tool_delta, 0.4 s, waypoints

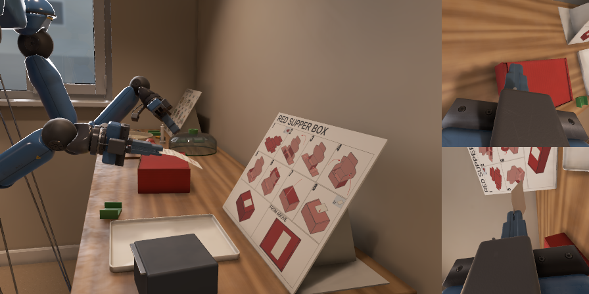R -148 186 885, 96 17 23, -17 98 -4, 0. L -158 202 1333, 65 67 -36, -16 -35 -92, 0. Base. Camera 359, 1 19 98, 100 -4 0

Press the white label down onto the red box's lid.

R350524502509505501499 L492581555486480503501 B500500500
